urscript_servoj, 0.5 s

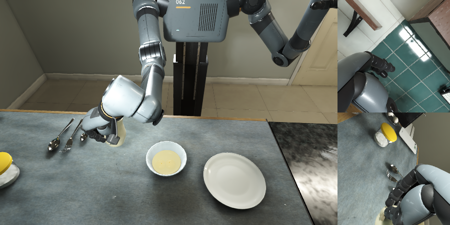R joints 59 -4 21 46 -50 -115 84, 635 -279 163, -22 3 -98, -11 -99 -1, 1, tips 18 36 122, 24 52 124, 6 56 126, -14 60 120. L joints 9 40 28 135 70 -60 85, 533 282 488, 41 -91 -7, -91 -41 0, 96, tips 17 13 122, 29 -106 124, 6 -107 125, -18 -107 121. Torso joints 780. Camera 996 -53 608, -73 -6 -68, -7 100 -1
servoj([1.0336, -0.0747, 0.3613, 0.8074, -0.8650, -2.0126, 1.4675]) # right
rq_move(253) # right
set_thumb([0.018, 0.036, 0.122]) # right
set_index([0.024, 0.052, 0.124]) # right
set_middle([0.006, 0.056, 0.126]) # right
set_ring([-0.014, 0.060, 0.120]) # right
servoj([0.1501, 0.7029, 0.4968, 2.3588, 1.2297, -1.0473, 1.4801]) # left
rq_move(0) # left
set_thumb([0.017, 0.013, 0.122]) # left
set_index([0.029, -0.106, 0.124]) # left
set_middle([0.006, -0.107, 0.125]) # left
set_ring([-0.018, -0.107, 0.121]) # left
set_torso([0.780])

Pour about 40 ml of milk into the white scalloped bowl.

servoj([1.0265, -0.1224, 0.0791, 0.8827, -0.6827, -2.0141, 1.3090]) # right
rq_move(255) # right
set_thumb([0.019, 0.062, 0.110]) # right
set_index([0.023, 0.037, 0.116]) # right
set_middle([0.006, 0.040, 0.116]) # right
set_ring([-0.014, 0.056, 0.119]) # right
servoj([0.1480, 0.7017, 0.4986, 2.3607, 1.2309, -1.0474, 1.4791]) # left
